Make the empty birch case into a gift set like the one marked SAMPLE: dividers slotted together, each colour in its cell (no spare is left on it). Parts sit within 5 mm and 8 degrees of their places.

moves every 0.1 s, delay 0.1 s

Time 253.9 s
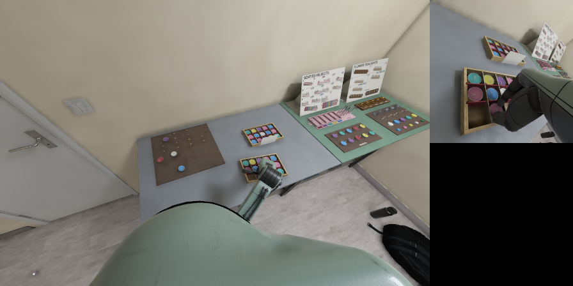C552 R564688342501600502545498589004t519539648i521573650m509553580r487550573e504668253 E480552

Rt500497501m499502504
Ri499504501m500501502
Rt499496501r500500501
Ri499504501
hold
R500498500t499495501i499505501
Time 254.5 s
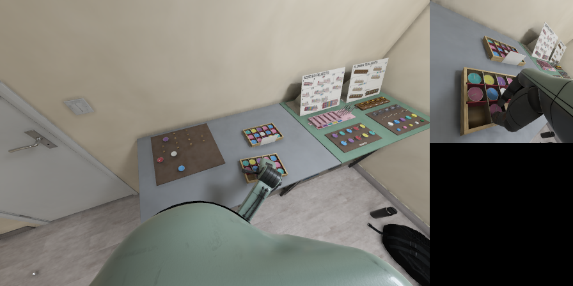C552 R564688342501600502545498589005t520539648i521573650m508553589r487549580e504668253 E480552

R499494500
R497488501t499495501i499505501
R493483501500499500500t500496500
R480482502500497500500t500499500i500501500
R466486503500496500500t500501499i500499499
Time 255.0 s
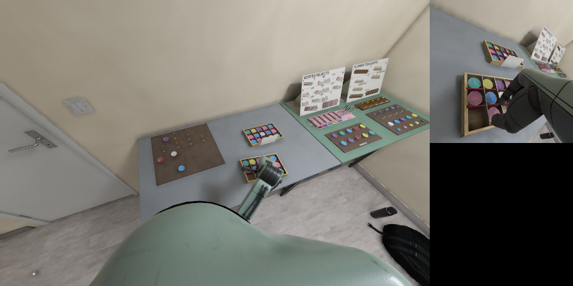C552 R561682342501600502544498590013t519533649i520579651m508553589r487549580e504667254 E480552

R455491505500495500500
R449494506500494501500
R447498505500494501500
R447499505500495501500
R447500505500494501500
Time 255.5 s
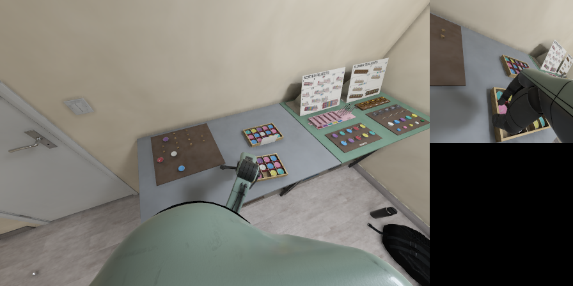C552 R535678345501600502535498594011t519535648i521577650m508553589r487549580e499668249 E480552

R447500506500494501500
R447500506500494501500
R447500506500494501500
R447500506500494501500
R447500505500494501500
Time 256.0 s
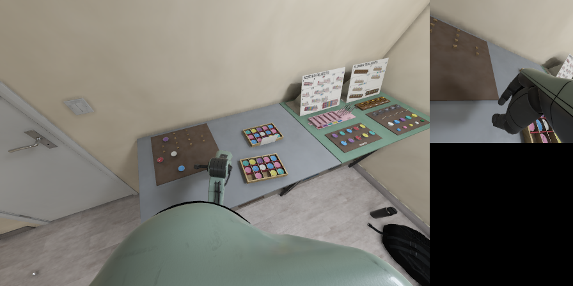C552 R503678348501600502524498597011t519535648i521577650m508553589r487549580e497668245 E480552

R447500505500494501500
R447500506500494501500
R447501506500494502500
R448502506500494502500
R449502506500494501500
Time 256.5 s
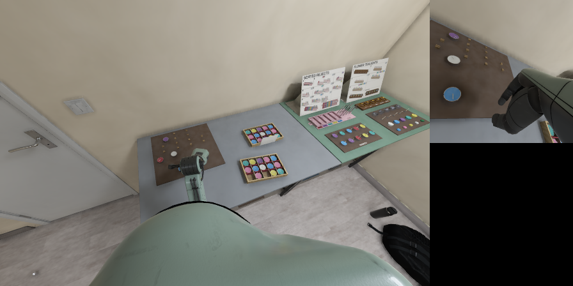C552 R473678351501600502513498599011t519535648i521577650m508553589r487549580e495668250 E480552

R450503506500495501500
R457506505500495501500
R467508504500496501500
R479509503500497501500
R490509501
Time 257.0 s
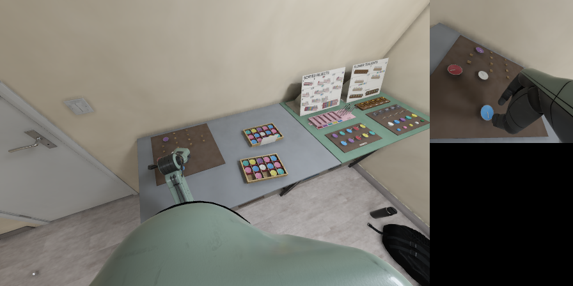C552 R453682354501600502505498600011t519535648i521577650m508553589r487549580e490667256 E480552

R497505500
hold
hold
R500507500
R500513499
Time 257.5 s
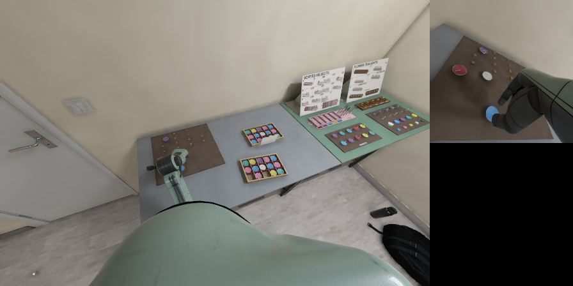C552 R452683354500600502505498600011t519535648i521577650m508553589r487549580e490667256 E480552

R500513499500499500500
R500509500
hold
hold
R500500500
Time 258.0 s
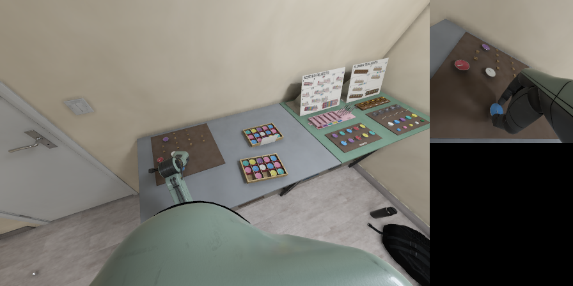C552 R452688353500600502504498600011t519535648i521577650m508553589r487549580e492668253 E480552

Rt500502500i500498500
Rt500504500i500496500
hold
Rt500504500i500496500
Rt500503500i500498500
Rt500503500i500501500
Rt500499500i500499500
Rt501503499i501496499m500500499r500500499
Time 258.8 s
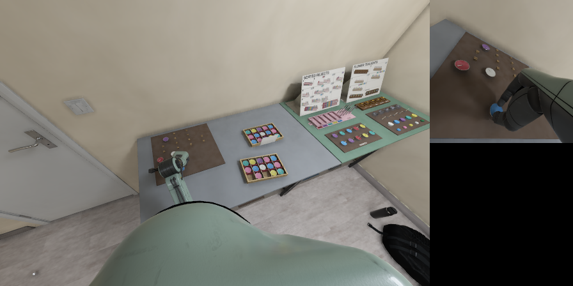C552 R452688353500600502504498600004t519540649i521574650m508553589r487549580e492668253 E480552

Rt501506498i501491498m500500496r500500497
Rt501510497i502489497r500500496
Rm500500496
Rm500500496r500500497
Rm500500496r500500497
